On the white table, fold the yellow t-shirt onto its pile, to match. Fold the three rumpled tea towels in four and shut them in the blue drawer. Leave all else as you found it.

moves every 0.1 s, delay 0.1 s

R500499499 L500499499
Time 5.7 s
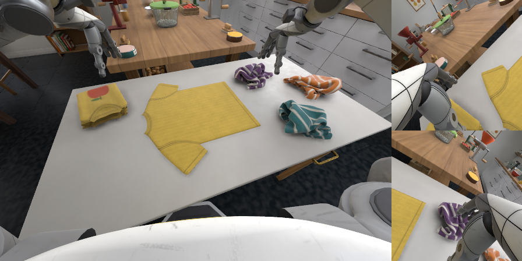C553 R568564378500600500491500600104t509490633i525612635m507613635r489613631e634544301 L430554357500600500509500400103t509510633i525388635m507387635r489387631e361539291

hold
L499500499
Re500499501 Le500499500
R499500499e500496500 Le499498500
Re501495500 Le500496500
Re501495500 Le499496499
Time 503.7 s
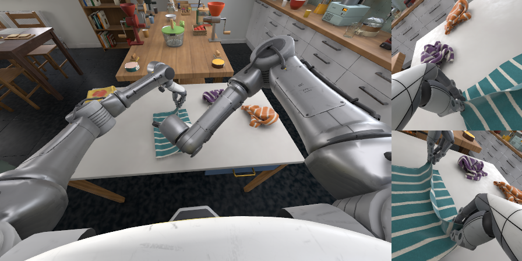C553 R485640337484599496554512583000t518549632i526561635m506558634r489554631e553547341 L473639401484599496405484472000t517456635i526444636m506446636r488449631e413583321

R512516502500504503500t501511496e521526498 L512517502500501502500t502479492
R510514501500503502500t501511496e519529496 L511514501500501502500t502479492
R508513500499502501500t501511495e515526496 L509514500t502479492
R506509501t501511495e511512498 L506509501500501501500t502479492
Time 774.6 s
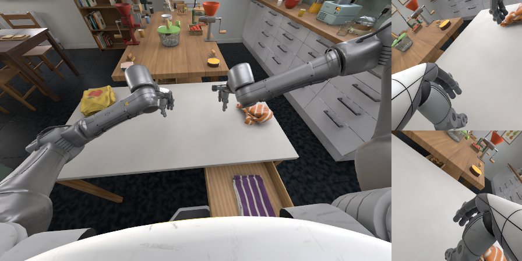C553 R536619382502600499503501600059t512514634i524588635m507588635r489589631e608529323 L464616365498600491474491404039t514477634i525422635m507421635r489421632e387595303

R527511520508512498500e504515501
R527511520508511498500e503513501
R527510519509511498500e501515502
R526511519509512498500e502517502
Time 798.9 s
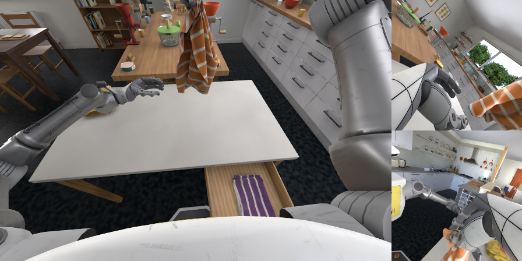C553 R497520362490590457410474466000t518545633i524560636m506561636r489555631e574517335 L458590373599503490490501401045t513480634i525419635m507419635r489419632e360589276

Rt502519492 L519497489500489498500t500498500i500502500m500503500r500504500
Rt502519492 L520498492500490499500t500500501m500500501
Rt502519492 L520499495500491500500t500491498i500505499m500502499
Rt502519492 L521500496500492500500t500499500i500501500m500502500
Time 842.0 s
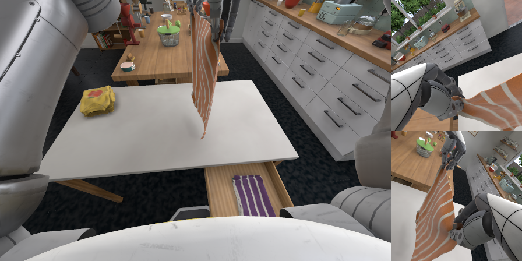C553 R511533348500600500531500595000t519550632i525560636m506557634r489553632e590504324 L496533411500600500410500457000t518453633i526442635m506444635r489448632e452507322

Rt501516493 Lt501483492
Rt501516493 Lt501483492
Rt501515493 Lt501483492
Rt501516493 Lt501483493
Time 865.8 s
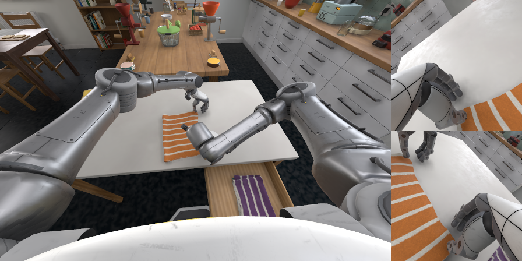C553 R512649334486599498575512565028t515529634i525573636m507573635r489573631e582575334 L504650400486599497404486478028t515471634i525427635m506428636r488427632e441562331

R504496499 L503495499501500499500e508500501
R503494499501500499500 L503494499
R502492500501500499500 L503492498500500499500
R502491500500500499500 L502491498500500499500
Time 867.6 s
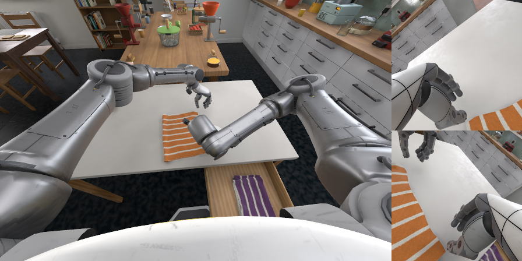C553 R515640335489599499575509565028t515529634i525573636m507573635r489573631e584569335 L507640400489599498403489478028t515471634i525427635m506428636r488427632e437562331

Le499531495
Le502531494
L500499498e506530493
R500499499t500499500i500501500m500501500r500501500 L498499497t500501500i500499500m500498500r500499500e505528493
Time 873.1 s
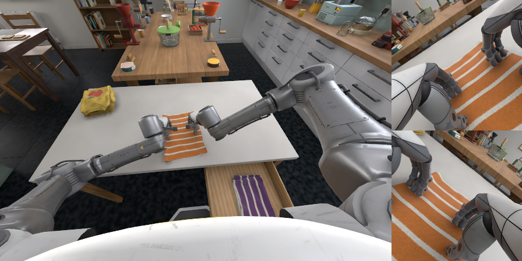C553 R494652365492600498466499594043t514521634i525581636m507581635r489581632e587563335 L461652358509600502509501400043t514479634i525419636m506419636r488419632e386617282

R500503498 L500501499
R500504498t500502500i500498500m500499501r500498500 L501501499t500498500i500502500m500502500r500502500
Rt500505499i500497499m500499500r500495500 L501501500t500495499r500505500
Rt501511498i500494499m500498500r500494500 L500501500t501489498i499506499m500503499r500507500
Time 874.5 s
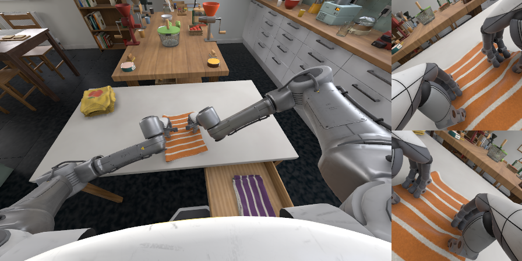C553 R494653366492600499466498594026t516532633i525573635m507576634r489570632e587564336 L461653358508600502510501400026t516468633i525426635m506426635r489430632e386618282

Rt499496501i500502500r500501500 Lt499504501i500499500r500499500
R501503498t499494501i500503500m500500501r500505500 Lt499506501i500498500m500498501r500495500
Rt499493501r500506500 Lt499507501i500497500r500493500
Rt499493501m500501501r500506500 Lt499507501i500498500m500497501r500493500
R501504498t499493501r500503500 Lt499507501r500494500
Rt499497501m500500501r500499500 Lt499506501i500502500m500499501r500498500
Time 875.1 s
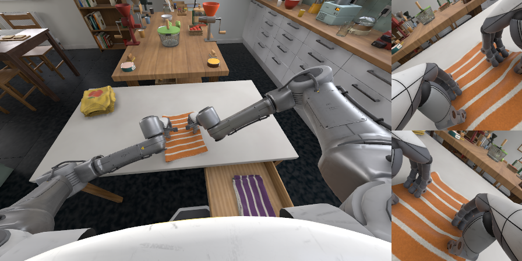C553 R494653366492600499466498594031t515529633i525576635m507576634r489577632e587564336 L461653358508600502510501400030t515470634i525423635m506425635r489424631e386618282

Rt500501500r500496500
Rt501510498i499495499m500498500r500496500 Lt499506501r500501500
R501503498t501517495i499491498m500496499r500497500 Lt499506501r500501500
Rt501519495i499490498m499495499 Lt499503501i500501500m500500501r500501500
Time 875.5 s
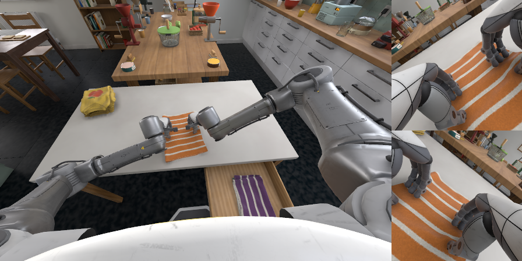C553 R494653366492600499466498594029t515530633i525575635m507576635r489574632e587564336 L461653358508600502510501400029t515471634i525425635m506426635r489423631e386618282

R500503498t500513496m499495499r500498500 Lt500498500i500502500r500505500
Rt499507498i500495499m500496500r500498500 L500502498t501489498i500507499m500502500r500507500
R501503498t498501500m500496500r500497500 Lt502481494i499511497m500505498r500507500
Rt498496502i500500501m500498501r500497500 Lt501483495m500506498
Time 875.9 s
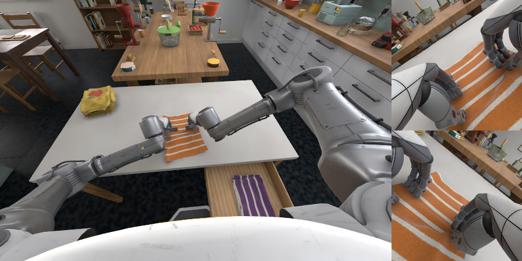C553 R494653365492600499466498594003t519548628i524565633m506571633r489571631e587564335 L461653358508600502509501400021t516466633i525430635m506427635r489429631e386618282

R501504498t498493503i500503501m500500501r500497500 Lt500494499i500503499m500503500r500503500
Rt498492504i500504502 Lt497516504i501492502m500496502r500495500
R500499499500500500500t498493503m500501502r500498500 L500499499i501491503m500495503r500493500
Lm500494503r500493500
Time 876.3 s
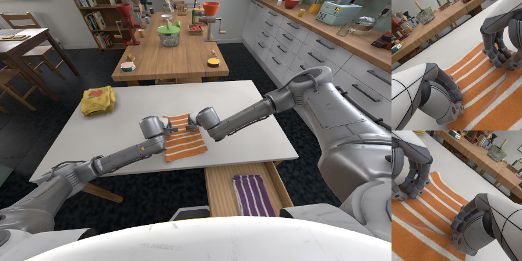C553 R494653365492600499466498594009t518543631i524567634m506569633r489568631e587564335 L461653358508600502509501400009t517458631i524434633m506431634r489431631e386618282

Rt499499500i500499500m500499501r500498500 L500500500t499506502r500496500
Rr500498500 Lt499504501m500495502r500499500
Lm500495502
Rt499499500 Lr500502500
Ri501501500 Lt500500501i500502500m500498501r500501500
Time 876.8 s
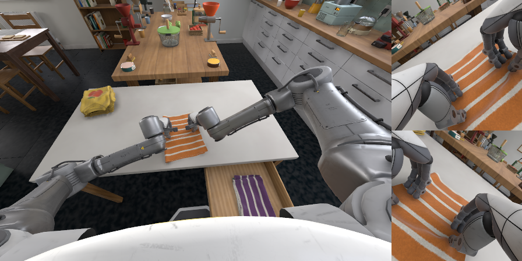C553 R494653365492600499466498594012t517539633i524567635m506569634r489565631e587564335 L461653358508600502510501400026t515471634i525428636m506429635r489425631e386618282

R501502499t499497501r500502500 L500502499t500494499i500504499m500501500r500504500
R500503499t499494502i501502501m500501501r500504500 Lt501487497i499508498m500503499r500507500
Rt499492502i500503501m500502501r500506500 Lt502483495i499509497m500505498r500508500
Rt499495501i500501501m500500501r500503500 Lt501486496i499507498m500505499
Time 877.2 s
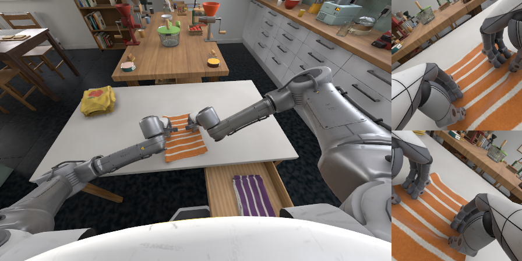C553 R493653366492600499466498594015t516537633i525569635m506568634r489568631e587564336 L461653358508600502510501400014t517463633i524434634m506431634r489431631e386618282

R501504498t499495501i500499500 L500502499t500489496i499506498m500504499r500503500
Rt499495501 Lt499494498i500504499m500503500r500502500
R501503498t499494502 L501502499t497515505i501493503m500497503r500496500
R500499499500500500500t499493502m500501502 L500499500i501492503m500495503r500494500
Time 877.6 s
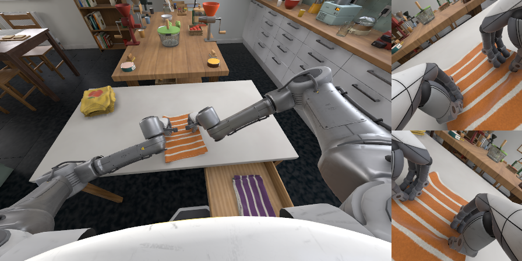C553 R493653366492600499466498594016t516536633i525569635m506568634r489570631e587564335 L461653358508600502509501400000t519452629i524439633m506435633r489435631e386618282

Rt499493502 Lm500494503
Rt499494501m500501501 Lt499507502m500494503
L500501499t499506501m500494502r500500501
Lt499506501
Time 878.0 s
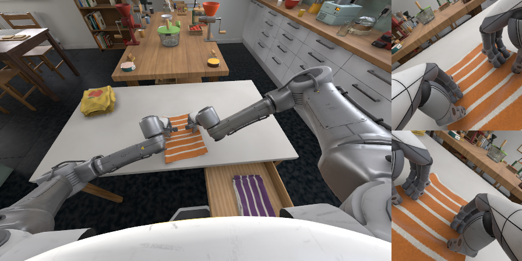C553 R493652366492600499466498594020t515532635i525568635m506568636r489570631e587564335 L461653358508600502509501400015t516464634i525432635m506433635r489429631e386618282

Rt500499500m500500501 Lt499504501m500495502r500499500
R500502500t501504499i500499500m500499500r500497500 Lt500499500i500502500m500499501r500503500
Rt501511498i499496499m500497499r500493500 L500502499t501491498i500505499m500502500r500506500
R500503499t502516496i499493498m500496498 Lt501484495i499509497m500504499r500507500
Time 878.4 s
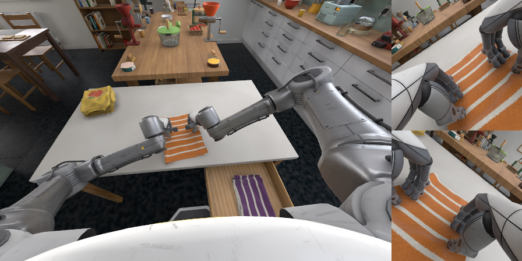C553 R493652366492600499466498594017t516534634i525567635m506567635r489567631e587564336 L461653358508600502510501400013t516463634i525433635m506433635r489432632e386618282

Rt501515496i499493498 Lt501484495i499508497m500504499r500505500
Rt500508497r500498500 L500502499t500493498i499504499r500503500
R501502499t499500500i500499500r500498500 Lt499502501i500499501m500500501r500502500
Rt499497501i500501501m500500501 L500502499t498504502r500502500
Rt499496501i500502501 L500503499t498505502i501498501
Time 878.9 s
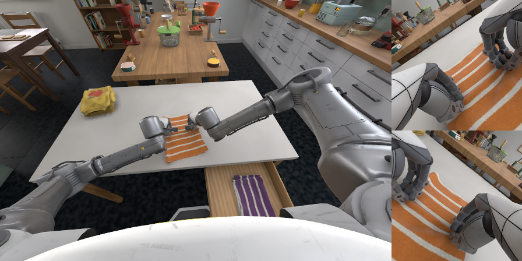C553 R493653366492600500466498594003t518544632i524563634m507564634r489561631e587565335 L461653358508600502509501400001t518454632i524438634m506436634r489438632e386618282

R501503499t499496501 Lt499505502r500502500
Rt499496501r500499500
Rt499501500i500499500m500499501 Lt499503501
Rt500507498i500496499m500498500 Lt499505501i500499500r500498500
Rt500510497i500494498m500497500 Lt499506502i500498501m500498502r500496500
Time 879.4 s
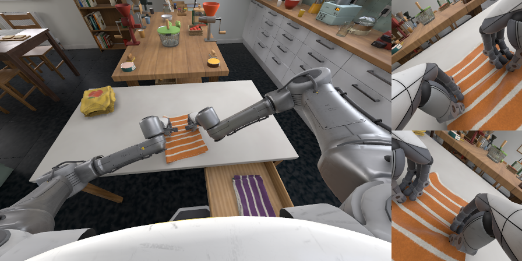C553 R493653366491600500466497594005t517542632i524563635m507563634r489560631e587565335 L461653358508600502509501400004t517457633i525437635m506437634r489439632e386618282

Rt500508497 Lt499505502i500498501r500498500
Rt501512496i499493498m500497500 Lt499504501
Rt501513495i499493497m500496499r500499500 L500503498t500495499i500504499m500501500r500504500
Rt501514495i499492497 Lt501488496i499508497m500503499
Rt501514495 Lt501486495i499509497
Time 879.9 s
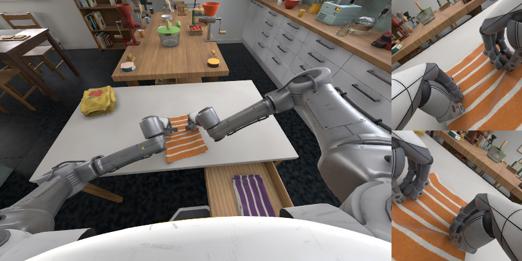C553 R493653366492600500466497594001t518545632i524561634m507562634r489560631e587565336 L461653358508600502509501400005t517458633i525436635m506437634r489438632e386618282

Rt501514494 L500502499t501486494i499508497m500504499
Rt501514494m499495499 Lt500489495
Rt501514494r500499500 L500502499t500489496
Rt501514494 Lt500490496m500502500r500501500
Rt501514494 Lt500489495i498508497
Rt501514494 Lt500489495
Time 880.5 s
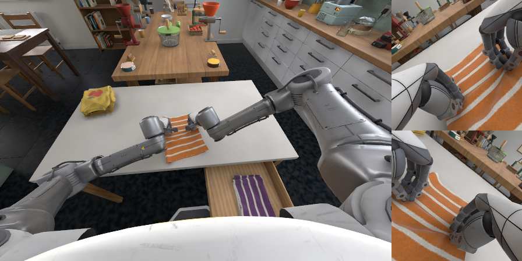C553 R493653366491600500466497594000t518545632i525561634m506562634r489559631e587565335 L461653358508600502509501400000t519449631i524440634m506441633r489442631e386618282

Rt501514494 L500503499t500489495m500502500
Rt501514494 Lt500490495
R501504499t501514494 Lt500490495
Rt501514494 Lt500489496i499509497
Rt501514494 Lt500489496
Rt501514494 Lt500489496
Rt501514494 Lt500488495m500502500r500501500
R501503498t501514494 Lt500488495i498510497
R501501498t501514494 L500500498t500488495r500502500
R501497499t501514494 L500496498t501488494m499503499
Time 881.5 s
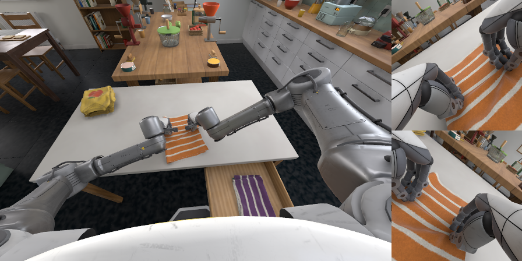C553 R493653366492600500466497594000t518545632i525561634m506561634r489559631e587565336 L461653358508600502509501400000t519449632i524440635m507442633r489443631e386618282

R502492499t501514495 L500491499t501487495
R501486498t501514494i498491497 L500486499t501488495i499511496r500501500
R501484498499500500500t501514494 L500484498t501488494
R501484498t501514494r500499500 L500484498t501488494m500503499
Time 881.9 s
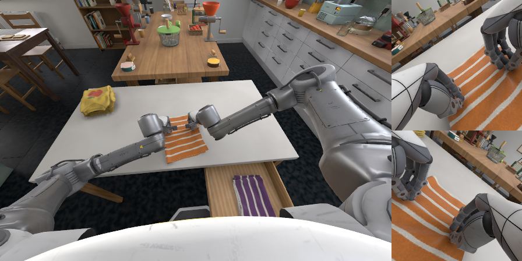C553 R494648365492600499466498594000t518545632i524561634m506562634r489559631e588561335 L461648357509600502510501400000t519448632i525440635m506443633r489444631e386616283

R501484499t501515494m500495498 L500485499t501488494
R501490499t501515494 L501490500t501488495
Rt501515494i499491497e499494501 L501495499t501488495
Rt501515494 Lt501488495
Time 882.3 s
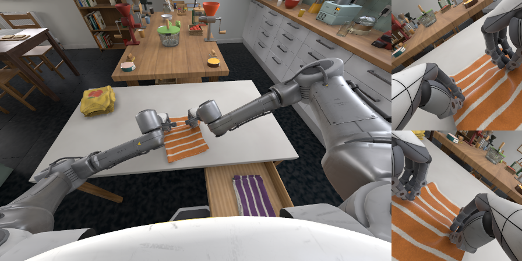C553 R494644365492600498466499594000t518545632i524561634m506562634r489558631e589558335 L461644358509600502510501400000t519449631i526440635m506444633r489444631e386615284

R500499499t501515494 Lt501488494
Rt501515494m500494498 L500499499t501497499i498506498m501500501
Rt501515494 Lt500502500i499503499m501498501
R500501499t501515494i499490496 Lt498509501i500497500m501493501r500494501
R500503498t501516494r500499500 L501499498t496523502i501484501m500487501r499481501
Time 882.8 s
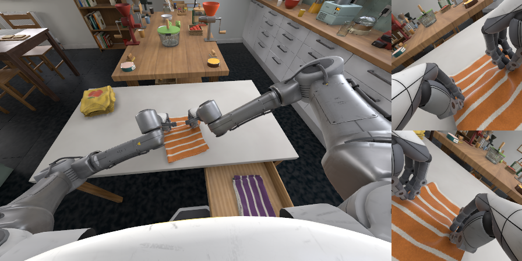C553 R494644365492600498466499594000t518545632i524561635m507561635r489558631e588557335 L461644357509600502510501400000t518451632i525440635m507443634r489444631e386615284

R501506497t501516494 Lt495530502i501477501m500475501r500475501
R501507497t501516494 L500499497t496527501i500478500m500481501r500476499
R500507497t501516494 L500498497m500485500
R500507497t501516493 Lt499506500
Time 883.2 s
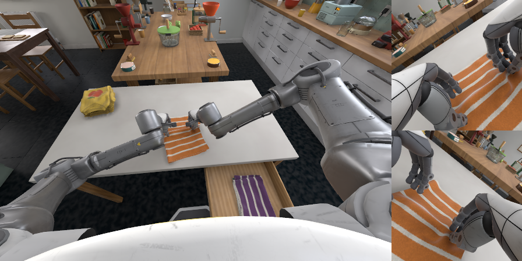C553 R494647364492600498466499594000t518545633i525561634m507561635r489557631e588560335 L461644357508600502509501400047t513481634i526417636m507419635r489417632e386615284

R500505498t501516493 Lt500501500i499499500
R500503498t501516493m499493497 L501499498
Rt501516493
R501500499t501516493
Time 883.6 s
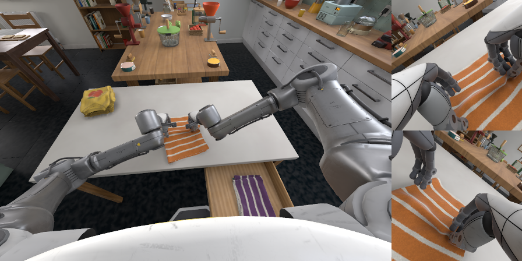C553 R494649364492600498466499594000t518545633i525561634m506561635r489557631e588562335 L461643356509600502510501400053t513484634i525414636m507415635r489414631e386615284

R501500499t501516493
Rt501516493
Rt501516493
Rt501516493
Rt501516493
Rt501516494
Rt501516494
Rt501516493
Rt501516493
Rt501516493
Rt501513494i499492497m500496498r500501501
Rt499499499i500503500m501506500r499511501
Rt496481501i500517501m501517500r500520501
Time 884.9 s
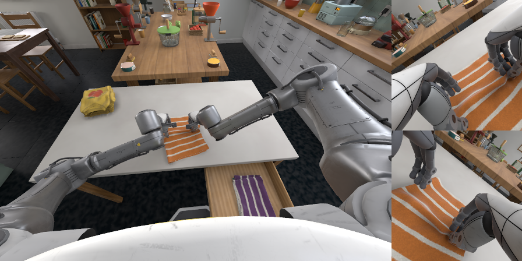C553 R494650364492600498466499594000t518545633i525561634m506561635r489557631e588562335 L461643356509600502510501400053t513484634i525414636m507415635r489414631e386615284

Rt495473502i500522501r500523500
Ri500519501m500516501r500515499
R501499499i500509500m500509500r500509499
hold
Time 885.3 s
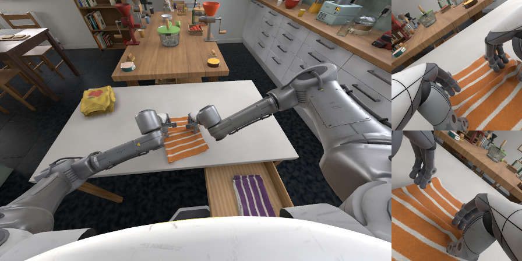C553 R494650364492600498466499594042t514522634i525581636m507578635r489580632e588562335 L461643356509600502510501400053t513484634i525414636m507415635r489414631e386615284

hold
hold
hold
L500499498
hold
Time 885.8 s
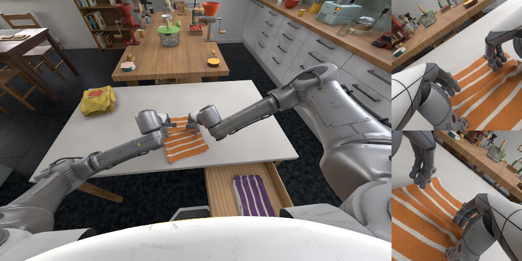C553 R494649364492600498466499594050t513518634i525584635m507584635r489584631e588562335 L461643356509600502510501400053t513484634i525414636m507415635r489414631e386615284

hold
L500499498
R500499499
R500497499 L501499498
R500496499
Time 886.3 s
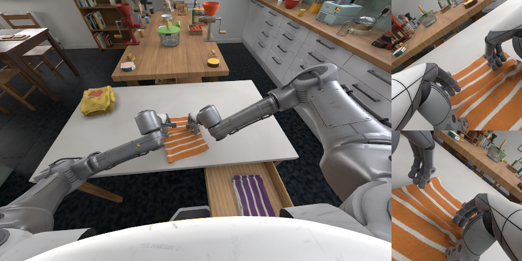C553 R494649364492600498466499594050t513518634i525584635m507584635r489584631e588562335 L461643356508600502510501400053t513484634i525414636m507415635r489414631e386615284

R500496499 L501500498
R500496499 L500500498
R500496499 L500499498
R500496500
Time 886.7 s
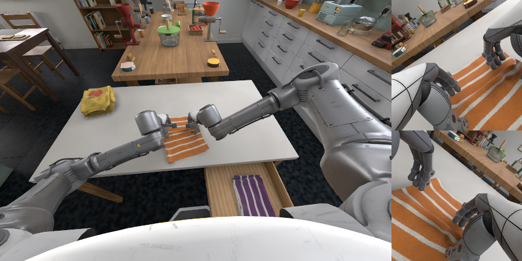C553 R494648364492600498466499594050t513518634i525584635m507584635r489584631e589561335 L461644355509600502509501400053t513484634i525414636m507415635r489414631e386616283

R500496500 L500499498
R500495499
R501495499
R501496499
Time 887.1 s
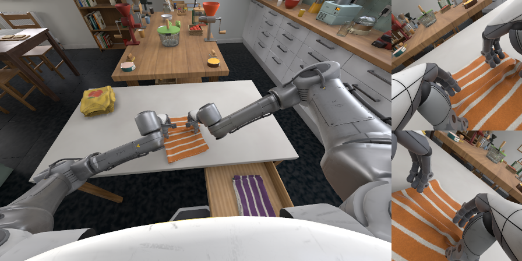C553 R494646364492600498466499594050t513518634i525584635m507584635r489584631e589560335 L461644355509600502510501400053t513484634i525414636m507415635r489414631e386616283

R500496499
R500496499
R500496499e499495501
Re499495501
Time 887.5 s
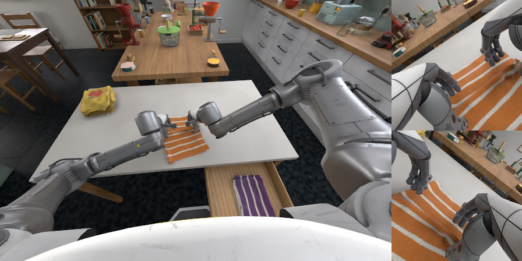C553 R494645364492600498466499594050t513518634i525584635m507584635r489584631e589559335 L461644355508600502510501400053t513484634i525414636m507415635r489414631e386616283

R500498499
hold
hold
R500501499t501503500i500499500m500499500r500499500 L501501499
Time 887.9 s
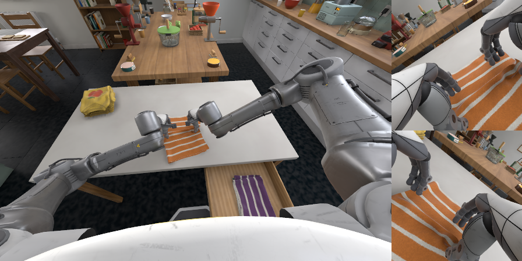C553 R494645364492600498466499594050t513518634i525584635m507584635r489584631e588558335 L461644355508600502510501400053t513484634i525414636m507415635r489414631e386616283

R500503498501500500500t501504500i500496500m500496500r500496500 L501504498501500500500
R501505497t501507499i500497500m500499500 L500506498
R501506497501500501500t500502500i500499500r500499500 L500507498502499500500
R500507497501499501500t500501500i500499500m499500500r500499500 L501508498
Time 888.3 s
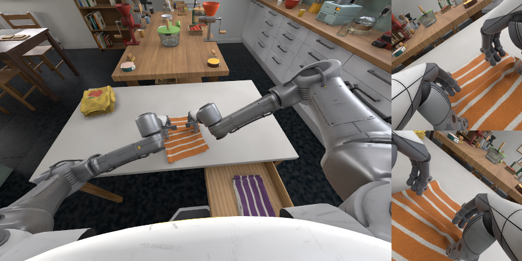C553 R494647363491600499466498594042t514523634i525581635m507582635r489581631e589561335 L461646355509600503510502401053t513484634i525414636m507415635r489413631e386617282

R500507497501499500500t500507499i500495499m500497500 L501509499
R500507497501500500500t500499500i500499500m500499500 L500508499501500501500
R500506498501500500500m500499500 L500507498502499501500
R500504498 L500505498
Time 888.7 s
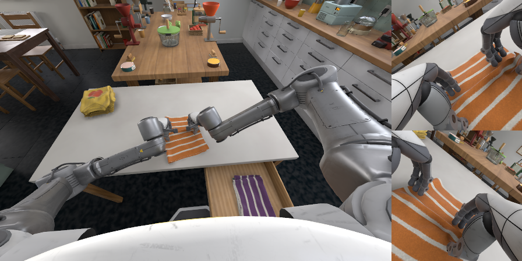C553 R494650363491600501465496594040t514524634i525579635m506581635r489580631e589564334 L461650355508600505511504401053t513484634i525414636m507415635r489413631e387619280

R501502498501500501500m500499500 L500504499
R501501499
hold
hold
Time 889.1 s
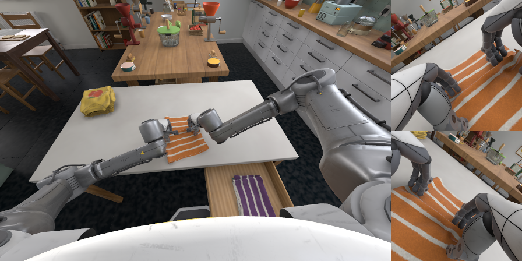C553 R494651363490600501465495594042t514522634i525580635m506580635r489580631e589565334 L461651355508600505511505401053t513484634i525414636m507415635r489414631e387620279

hold
R500500499
R500502499 L501501499
R500503499
R500503499 L500501499
R500502499
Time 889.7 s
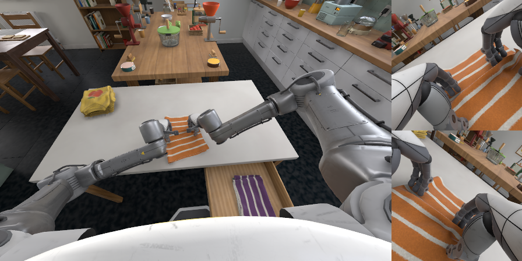C553 R494652363490600501465495594042t514522634i525580635m506580635r489580631e589566334 L461652355508600505511505401053t513484634i525414636m507415635r489414631e387620279

R500503499 L500501499
Rt500501500i500499500r500497500 Lt500498500i500501500r500503500
Rt500507499i500496499m500499500r500494500 L501501500t501490499i500505499m500502500r500506500
Rt500501500i500499500r500499500 L501501500t501482497i499510498m500505499
